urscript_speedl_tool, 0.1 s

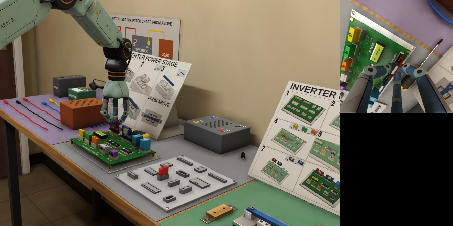R -173 385 1192, -3 100 -3, 76 4 65, 2, tips 0 -11 145, 5 6 145, -5 6 144. Base. Camera 451, 1 28 96, 100 -5 0

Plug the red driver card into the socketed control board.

speedl(in_tool([0.003, 0.001, 0.012, 0.00, 0.00, 0.00]), a=5)
rq_move(212)
set_thumb([0.000, 0.015, -0.011])
set_index([-0.030, -0.010, -0.036])
set_middle([0.018, -0.014, -0.027])
set_base([0.000, 0.000, 0.00])
